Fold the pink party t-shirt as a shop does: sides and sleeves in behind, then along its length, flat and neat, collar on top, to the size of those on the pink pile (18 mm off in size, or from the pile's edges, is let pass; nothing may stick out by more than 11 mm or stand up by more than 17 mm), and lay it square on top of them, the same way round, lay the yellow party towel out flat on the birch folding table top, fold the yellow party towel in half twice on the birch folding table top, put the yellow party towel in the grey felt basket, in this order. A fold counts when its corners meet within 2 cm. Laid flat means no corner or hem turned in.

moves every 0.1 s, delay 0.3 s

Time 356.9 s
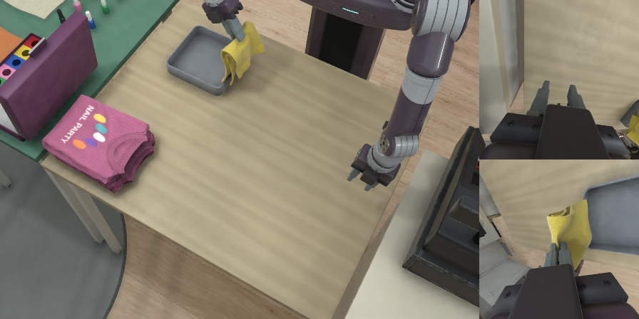C561 R500782500544586476426550544008e485663519 L574793395485598509414482548038e590674420

R493517506497501496500
R487515509498500497500
R483512510499500498500
R481508512499500499500
R480505513499500499500
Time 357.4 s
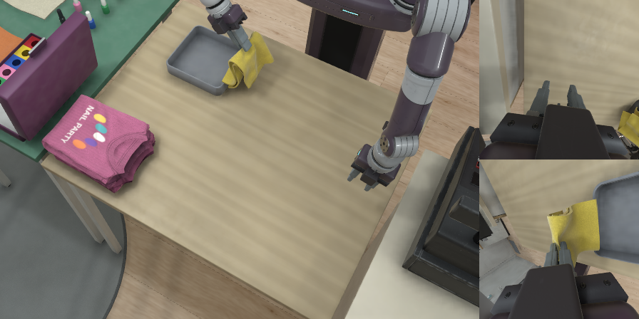C561 R504789498551581472431558543007e479673517 L574793395485598509414482548038e590674420

R479504514
R479504514
R479506513
R479509512
R481511511501500501500
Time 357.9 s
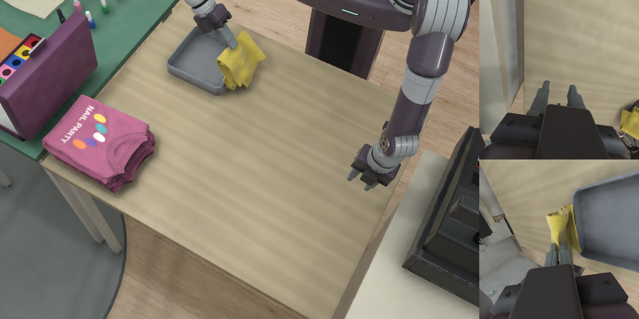C561 R494794504553579470433561542007e470679523 L574793395485598509414482548038e590674420

R482512512502500502500
R482513512
R482514511501500502500
R483515510502500503500
R484515510503499505500
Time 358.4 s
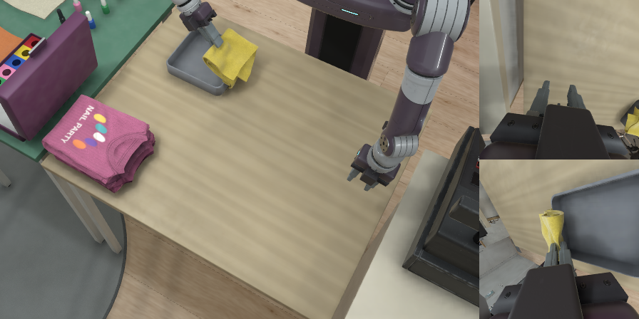C561 R483799510552580471432560542007e465684529 L574793395485598509414482548038e590674420

R485515510503500505500
R485515509502500505500
R486514508503500505500
R488513508503500505500
R490511507503500506500
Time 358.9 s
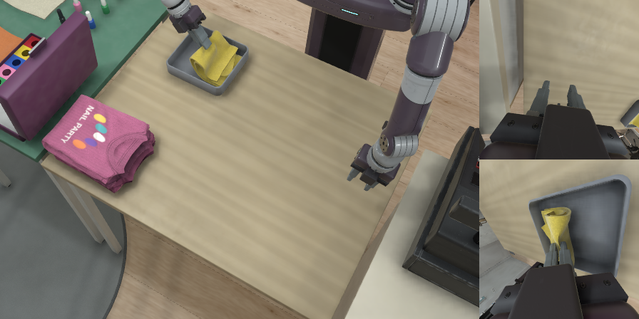C561 R474807515548584473429555544007e461690531 L574793395485598509414482548038e590674420

R491510506503500507500
R493509506504500506500
R494508505504500506500
R494507504503500506500
R494506504503500505500
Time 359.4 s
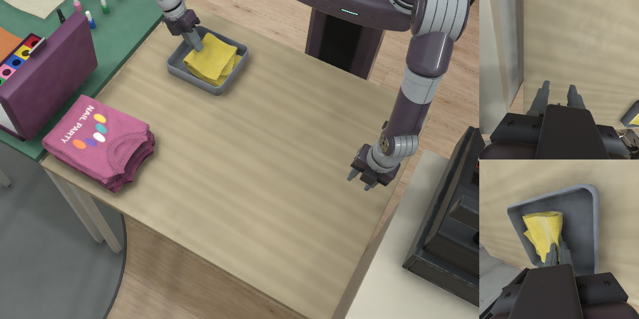C561 R467814519540589477424546546007e460695532 L574793395485598509414482548038e590674420

R495505504503500505500
R496504503503500505500
R498502502
hold
hold
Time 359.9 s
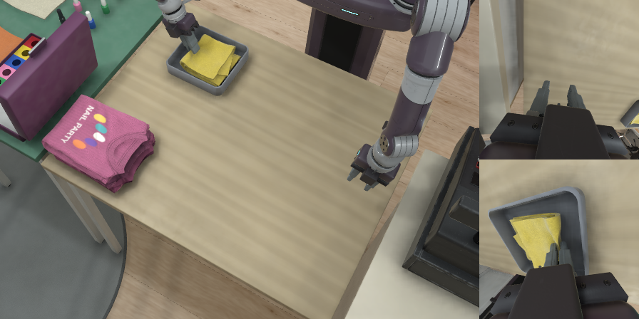C561 R464818521532593482421537549007e460696532 L574793395485598509414482548038e590674420

R500499501502500505500
R500500501505500509500
R501500500507500512500
R502500500508500513500
R501499500508501515500
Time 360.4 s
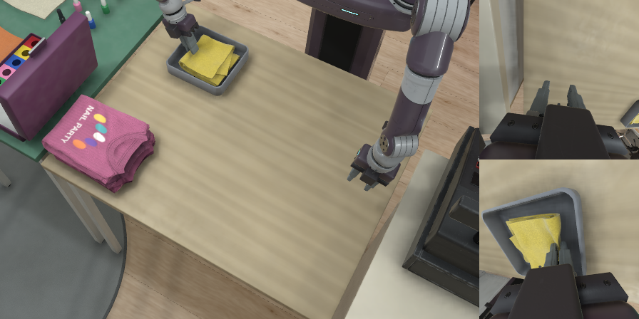C561 R463819521528595484419532549007e461695531 L574793395485598509414482548038e590674420

R501499500509501516500
R501499501510500516500
R502500501510500517500
R502500500509500517500e516503478
R501500500509500516500
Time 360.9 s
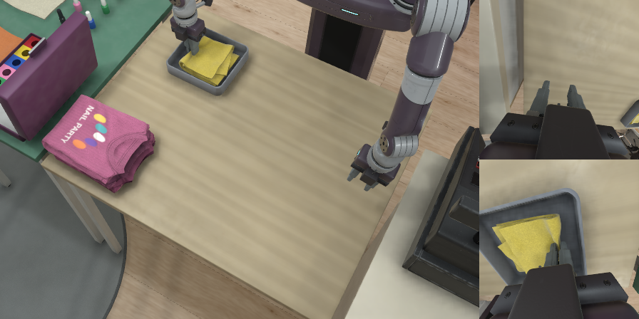C561 R463819521504600498415504552007e470692524 L574793395485598509414482548038e590674420

R501499499509500515500
R502499500508500514500e508510472
R502499501507500513500
R501499501506500511500e505511475
R501499501504500507500
